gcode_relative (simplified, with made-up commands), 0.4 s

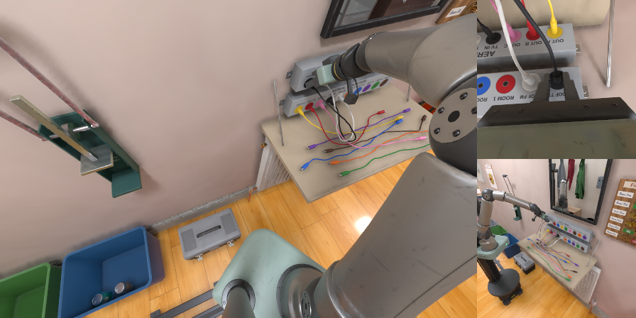R 582 304 1083, 33 53 -78, -85 53 0, 21. Camera -12 190 1476, 42 31 -85, 59 -81 0

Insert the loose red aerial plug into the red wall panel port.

G91 G1 X18.8 Y-32.2 Z24.1 A-0.2 B0.3 C-7.8 S21.5
